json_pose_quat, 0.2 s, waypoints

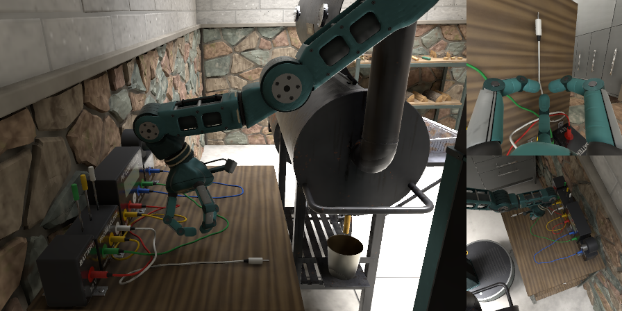R 506 2 937, -19 53 -82, 58 74 35, 17, tips 0 -17 137, 15 8 137, -15 8 136. Base. Camera 493 626 1354, -8 -93 -37, -100 9 -2
{"arm": {"position": [0.506, 0.002, 0.937], "rotation": [0.174, -0.269, -0.916, -0.240], "gripper": 0.017, "thumb": [0.000, -0.017, 0.137], "index": [0.015, 0.008, 0.137], "middle": [-0.015, 0.008, 0.136]}, "base": [0.000, 0.000, 0.000]}

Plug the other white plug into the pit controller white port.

{"arm": {"position": [0.482, 0.012, 0.934], "rotation": [0.212, -0.135, -0.948, -0.196], "index": [0.014, 0.009, 0.137], "middle": [-0.014, 0.009, 0.137]}}
